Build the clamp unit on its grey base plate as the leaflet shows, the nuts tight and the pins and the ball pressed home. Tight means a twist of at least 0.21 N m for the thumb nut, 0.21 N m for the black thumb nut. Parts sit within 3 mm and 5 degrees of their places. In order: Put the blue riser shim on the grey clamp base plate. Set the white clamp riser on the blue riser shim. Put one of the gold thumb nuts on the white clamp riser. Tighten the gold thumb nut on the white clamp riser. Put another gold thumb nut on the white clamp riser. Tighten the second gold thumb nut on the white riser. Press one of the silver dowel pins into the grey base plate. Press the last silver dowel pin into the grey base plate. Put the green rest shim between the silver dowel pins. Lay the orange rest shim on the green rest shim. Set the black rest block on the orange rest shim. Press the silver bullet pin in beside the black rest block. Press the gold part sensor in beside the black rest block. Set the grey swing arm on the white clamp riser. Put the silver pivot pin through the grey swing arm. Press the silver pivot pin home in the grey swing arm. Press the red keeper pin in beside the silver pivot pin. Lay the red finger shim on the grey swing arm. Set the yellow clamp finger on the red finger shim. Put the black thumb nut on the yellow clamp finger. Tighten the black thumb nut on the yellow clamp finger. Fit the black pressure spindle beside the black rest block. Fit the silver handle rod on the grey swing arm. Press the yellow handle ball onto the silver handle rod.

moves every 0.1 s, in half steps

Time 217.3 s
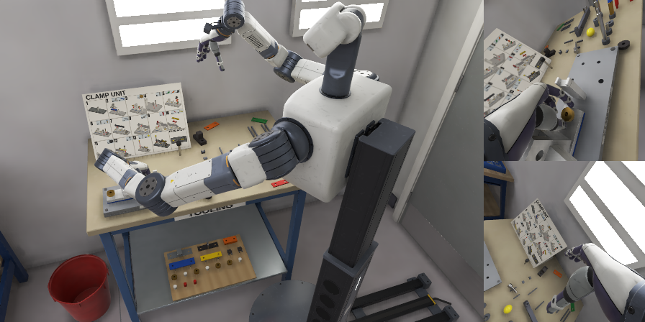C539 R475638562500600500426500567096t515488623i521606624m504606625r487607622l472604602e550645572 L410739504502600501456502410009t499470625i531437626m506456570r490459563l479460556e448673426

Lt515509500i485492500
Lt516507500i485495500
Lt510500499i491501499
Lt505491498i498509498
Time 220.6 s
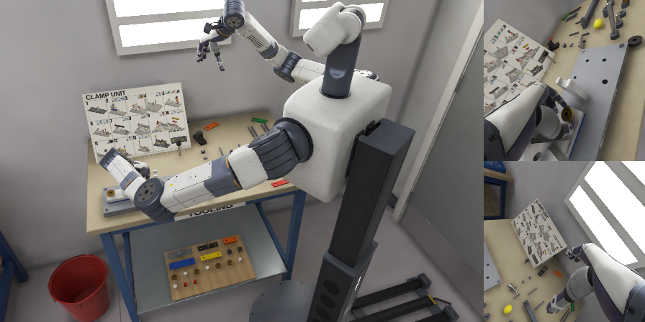C539 R475638562500600500426500567096t515488623i521606624m504606625r487607622l472604602e550645572 L410739504496600499467498405021t515478624i515428625m506457574r490459566l478461560e448674420

L502502500499476512500
L502502500499476512500
L502500500501478510500
L502502500501478510500
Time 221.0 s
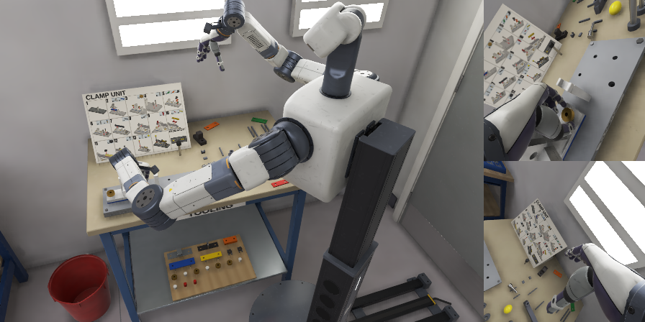C539 R476638562500600500426500567096t515488623i521606624m504606625r487607622l472604602e550645572 L410739504489599497482495402021t515478624i515428625m506457574r490459566l478461560e449674414

L502502500501476512500
L500502500501476512500
L500502500501476512500
L502502500501476512500i499500501
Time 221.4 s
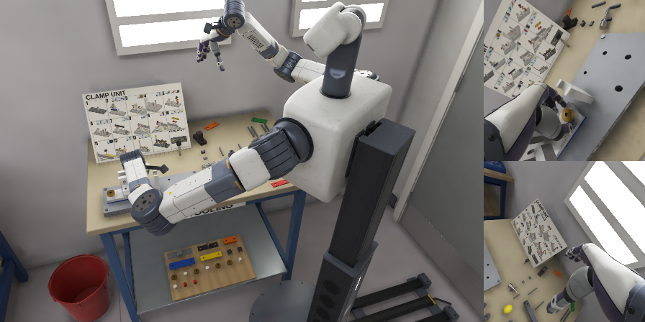C539 R476638562500600500426500567096t515488623i521606624m504606625r487607622l472604602e550645572 L410739504481598495501495400021t515478624i515428625m506457574r490459566l478461560e449674410

L502502500503478512500
L502500500503478512500
L502500500503478512500
L502500502503478512500
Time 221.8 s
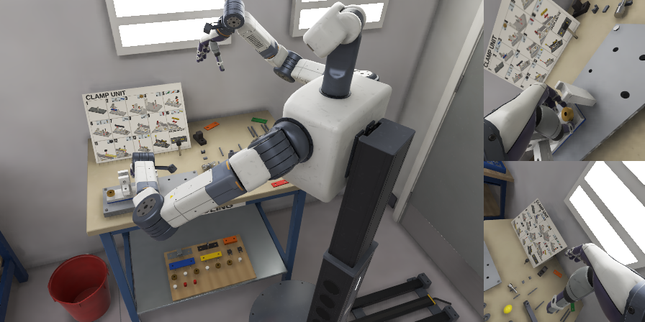C539 R475638562500600500426500567096t515488623i521606624m504606625r487607622l472604602e550645572 L410739504473596493517497402021t515478624i515428626m506457574r490459566l478461560e451676407

L502500502503480510500e508512499
L502500500503482508500
L500500500503488506500
L500502500502492504500
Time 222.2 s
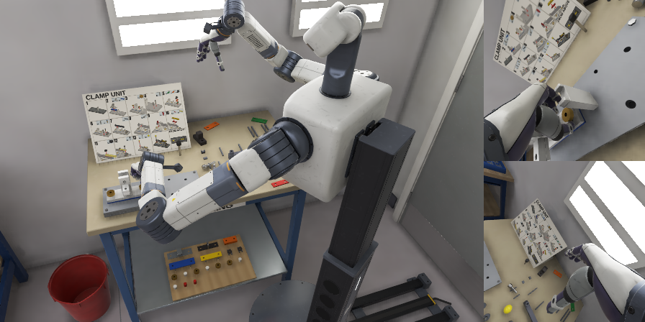C539 R475638562500600500426500567096t515488623i521606624m504606625r487607622l472604602e550645572 L410739504468594491529501404021t515478624i515428626m506457574r490459566l478461560e452678407

hold
L500500500500498502500
hold
hold
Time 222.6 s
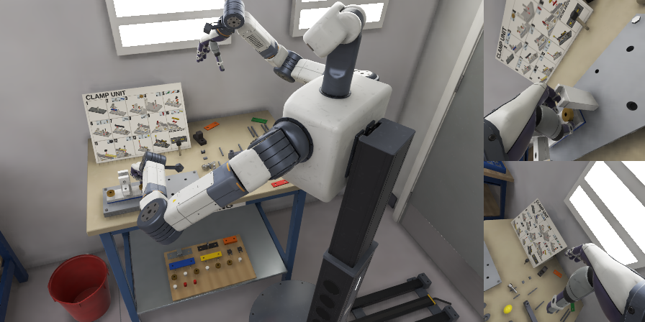C539 R475638562500600500426500567096t515488623i521606624m504606625r487607622l472604602e550645572 L410739504467594491532502405021t515478624i515428626m506457574r490459566l478461560e453679407

hold
Lt500495500i501508499
hold
Lt500501500i500507499
Lt500501500i500502500
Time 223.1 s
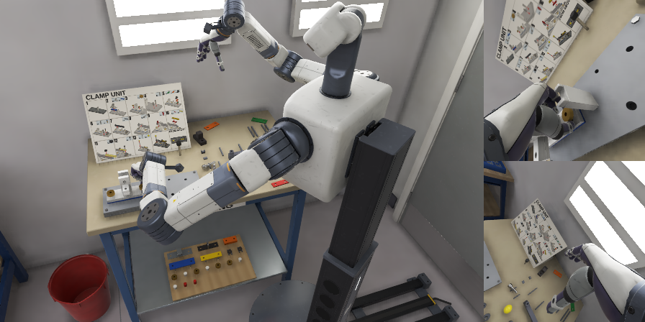C539 R476638562500600500426500567096t515488623i521606624m504606625r487607622l472604602e550645572 L410739504467594491532502405017t515477625i515434625m506457574r490459566l478461560e453679407

Lt501492498i501506498m500500499r500500499
Lt502480495i503517494m500500497r500500497l501500498
Lt503467489i505528488l501500497
Lt504462486i506533485m500500497r500500497
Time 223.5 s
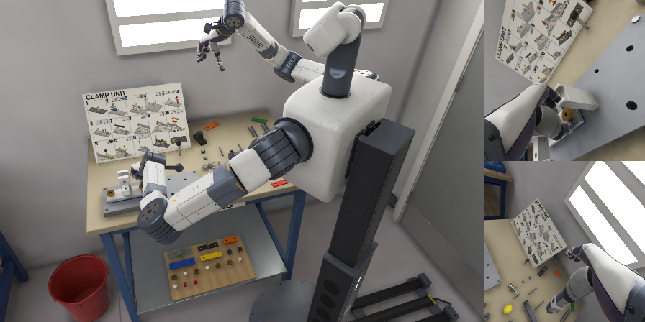C539 R475638562500600500426500567096t515488623i521606624m504606625r487607622l472604602e550645572 L410739504467594491532501405016t515477624i515436625m506457572r490459564l479461558e453679407

Lt504462485m500500497r500500497l501500497
Lt504465486i507533485m500500497r500500497
Li506533484m500500497r500500497l500500498
Lt503466486m500500497r500500497l500500498
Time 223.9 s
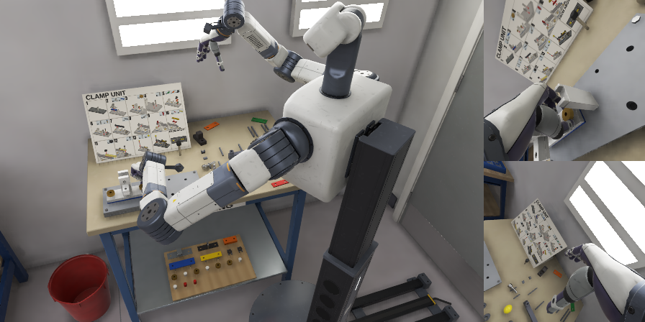C539 R475638562500600500426500567096t515488623i521606624m504606625r487607622l472604602e550645572 L410739504467594490532501405012t516473624i515436625m506457568r490460560l479461555e453679407

hold
Lm500500497r500499497l500499498
L500500500500506500500
L500500500500516496500
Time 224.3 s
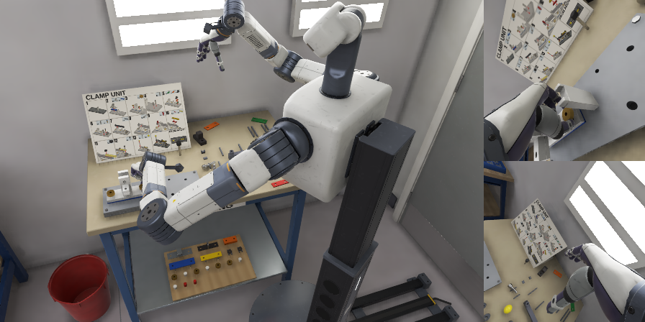C539 R475638562500600500426500567096t515488623i521606624m504606625r487607622l472604602e550645572 L410739504467594491531502405012t516473624i516436625m507457565r490459557l479460552e453679407

L500500500503524492500m500499498r500499499l500499499
L500500498503528490500
L502500498503528490500
L502500500501528490500m500499499r499499499l500499499
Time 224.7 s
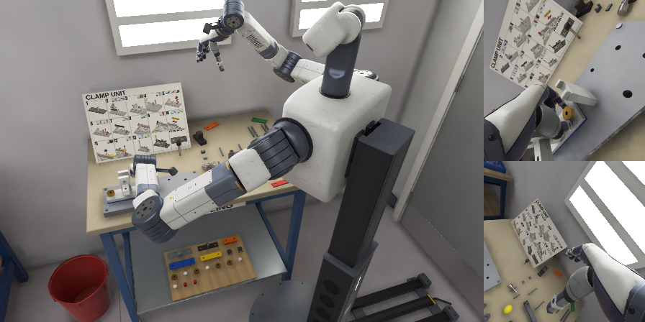C539 R475638562500600500426500567096t515488623i521606624m504606625r487607622l472604602e550645572 L409739504470595497516502401011t515472624i516436625m507456563r490458556l478459551e450675405

L504500498501530490500
L506500499499530490500
L506500499499530490500
L506500499499530490500t502469488i506534483r500499500
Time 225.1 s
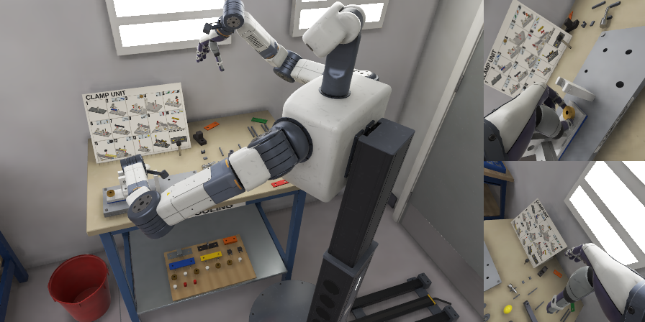C539 R475638562500600500426500567096t515488623i521606624m504606625r487607622l472604602e550645572 L409739504477597503495502400011t516471623i516436625m507455562r490457556l478458551e448671407

L506500499499530490500
L506500499497530490500
L508500499497526490500
hold
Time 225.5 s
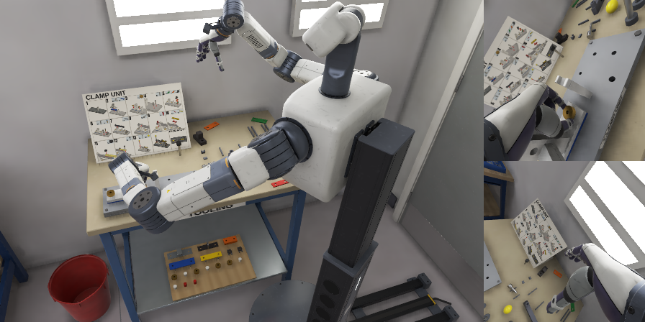C539 R475638562500600500426500567096t515488623i521606624m504606625r487607622l472604602e550645572 L408739504483598506478502402010t516471624i515436625m507455562r490457556l478458551e448672411

L510500499498508496500
hold
hold
L502498500500500500500
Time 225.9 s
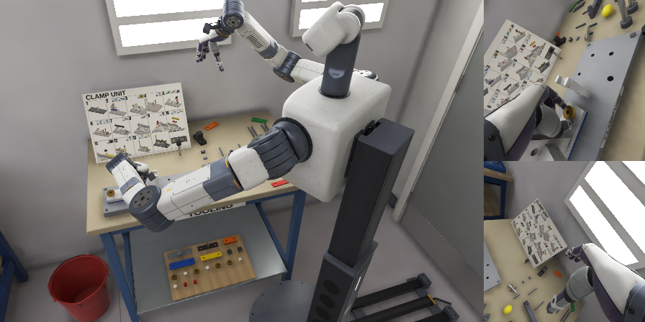C539 R475638562500600500426500567096t515488623i521606624m504606625r487607622l472604602e550645572 L408739504485599506474502403010t516471624i515436625m507455562r490457556l478458551e448672412

hold
hold
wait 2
L500500500500500500500
hold
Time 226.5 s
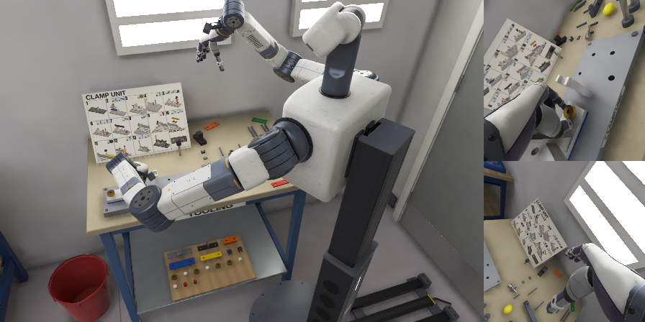C539 R475638562500600500426500567096t515488623i521606624m504606625r487607622l472604602e550645572 L408739504485599506475502403009t517471624i515438625m507455562r490457556l478458551e448672412

hold
Lt499470487
L500500500500500500500
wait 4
Lt499484495i503518493
Lt499500500i500501500
Lt500502500i500498500
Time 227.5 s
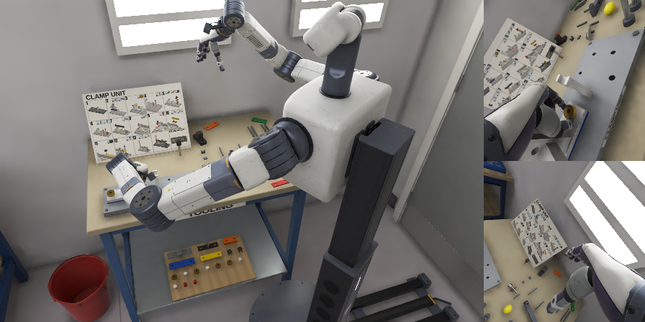C539 R475638562500600500426500567096t515488623i521606624m504606625r487607622l472604602e550645572 L408739504485599506475502403011t516471624i515437625m507455562r490457556l478458551e448672412

Lt500504500i500496500
Lt500507500i500492500m500500502r500501502l500501501
Lt499508500i500491500m500502507r501504504l501503503
Lt499508500i500494500m500502508r500501505l500501504
